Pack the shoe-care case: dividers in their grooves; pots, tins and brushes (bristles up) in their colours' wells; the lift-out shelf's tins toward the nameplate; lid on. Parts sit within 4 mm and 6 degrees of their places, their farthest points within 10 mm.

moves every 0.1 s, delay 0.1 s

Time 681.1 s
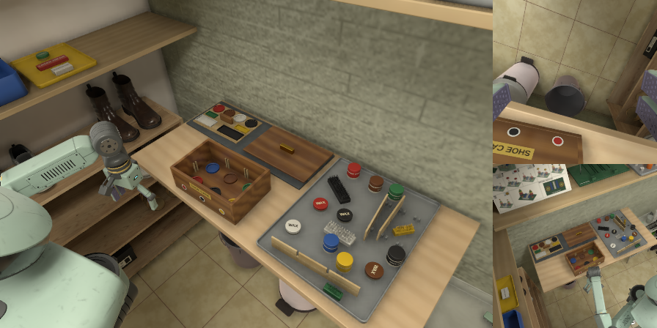C543 R400682410500600500408500540120e327640360

hold
R505500498500499500500e501502505
R512499496500496500460e503506514
R524499493500493500460e510499520
R536500490500489500460e516496528
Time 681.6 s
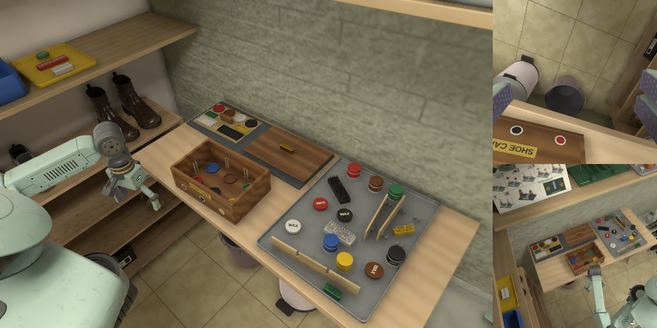C543 R404682409500600500407500536114e327641363

R544501487500487500460e522494534
R549502485500485500460e527495540
R550502484500485500460e532496542
R551501484500485500460e536495540
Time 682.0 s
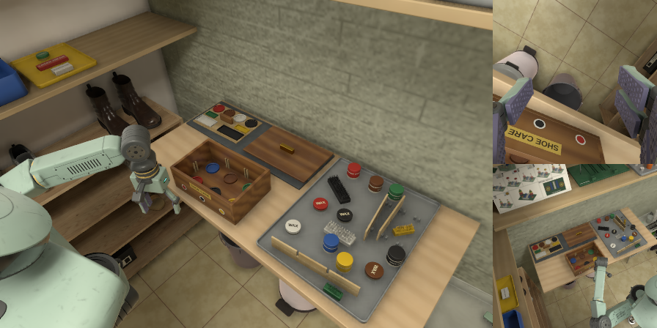C543 R423682403499600500402499517080e336638377

R551501484500484499460e541499541
R551501483500484499460e544502541
R552501483500484499465e549502539
R552502483500484499500e553505537
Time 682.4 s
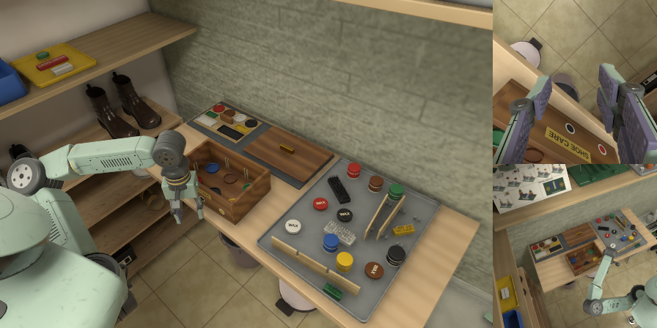C543 R445683396499600500400499495043e353637394

R551502483500484499500e555505532
R550502483500485499500e556504525
R551501483500485499500e556499517
R551501483500484499500e557500513
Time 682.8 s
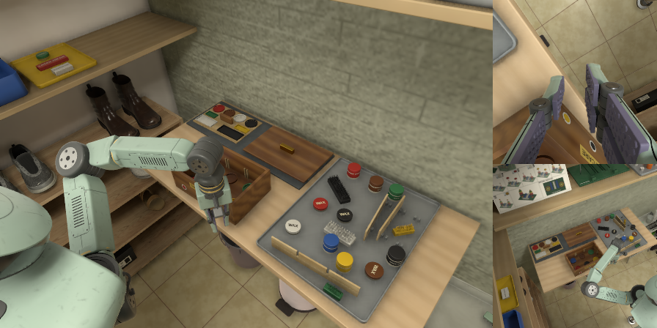C543 R466684389499600500404499472022e377638408

R552501483500484499500e560506513
R551501483500484499500e558506508
R551502483500484499500e556501500
R550501484501484499500e555505497
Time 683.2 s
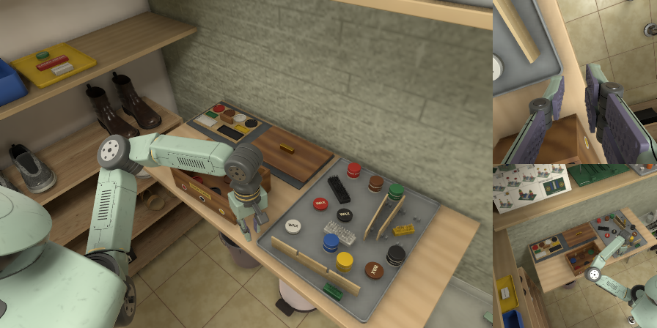C543 R489684381499600499413499450022e403639413

R550501484501485499500e553504494
R551502484500485499500
R551502484500484499500
R549503484500485499500
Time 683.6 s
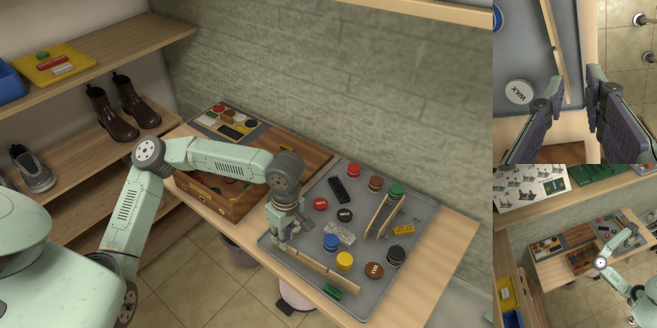C543 R510685374499600500427499432022e426639410

R542510487500487499500
R529520491501491499500
R515522497501495498500
R506516500500498498500
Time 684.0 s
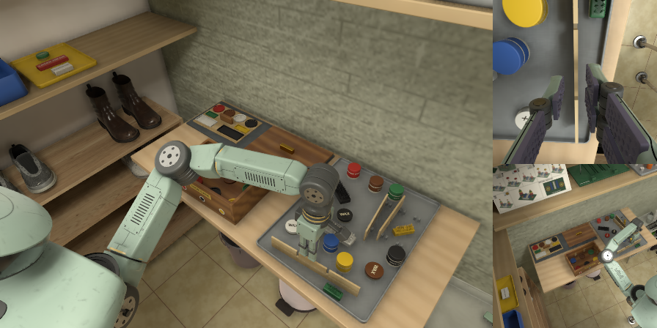C543 R526691368499600500439500421022e443639403

R501508501
R500504501
hold
hold
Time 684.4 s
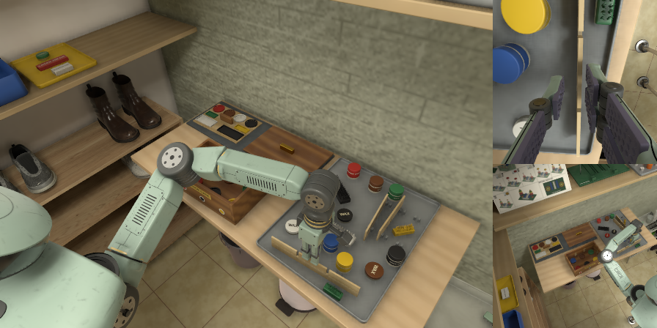C543 R527694368500600500440500420022e444641404

R499500500
R499502498
R498506495
R498513496
R499518499
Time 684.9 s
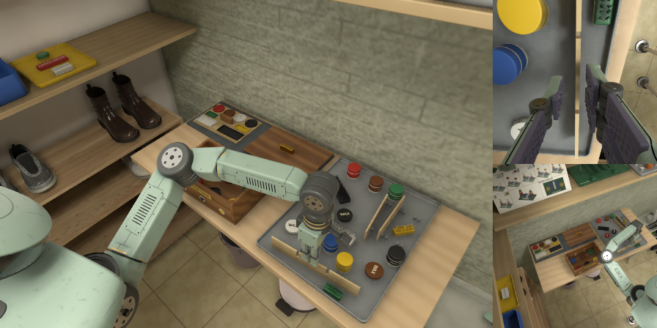C543 R526695367500600500440500420022e443641404

R500517500
R500513500
hold
hold
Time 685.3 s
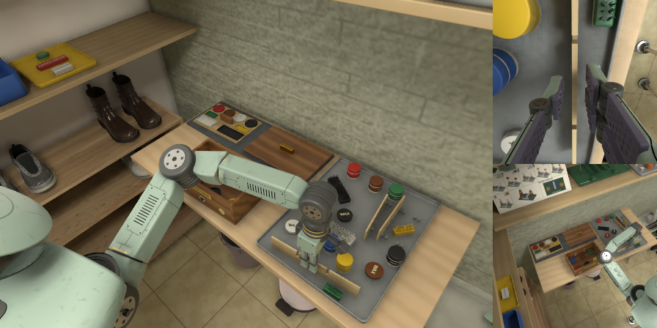C543 R526702367500600500439500420022e444644405

R500500500
R500500500500500500478
hold
hold
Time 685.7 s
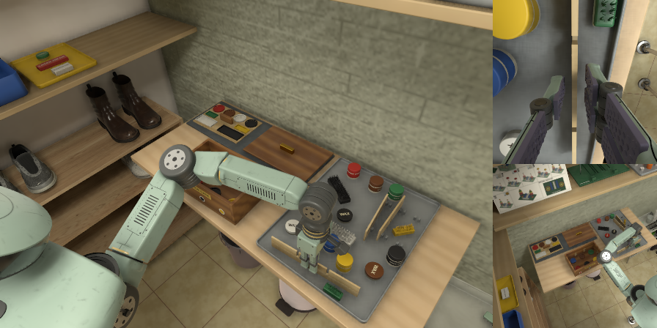C543 R526702367500600500440500420018e444644405

hold
hold
hold
hold
